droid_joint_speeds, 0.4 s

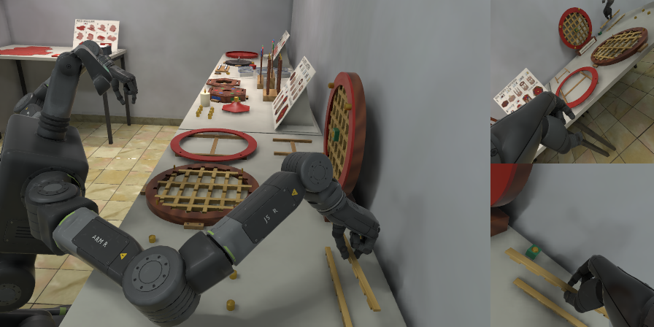R joints 109 69 -61 81 61 -82 33, 634 -530 77, 5 -2 -100, 89 -44 6, 0, tips 15 35 124, 16 57 126, 6 44 66, -10 40 59, -21 40 53. L joints 126 100 -64 99 122 -91 -30, 399 473 155, 13 -11 -99, -76 63 -17, 15, tips 15 -26 124, 15 -69 125, 6 -43 74, -10 -40 66, -22 -39 59. Torso joints 69. Base. Camera 152 -955 547, 43 80 -42, 89 -46 4

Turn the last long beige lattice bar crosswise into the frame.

[-0.11, 0.09, 0.15, 0.63, 0.39, -0.01, -0.16, 1.00, 0.000, 0.000, 0.000, 0.000, 0.000, 0.000, 0.000, 0.000, -0.006, -0.002, 0.002, -0.003, -0.001, 0.002, -0.004, 0.00, 0.00, 0.00, 0.00, 0.00, 0.00, 0.00, 0.84, 0.000, 0.000, 0.000, 0.000, 0.000, 0.000, 0.000, 0.000, 0.000, 0.000, 0.000, 0.000, 0.000, 0.000, 0.000, 0.000, 0.000, 0.000, 0.000]
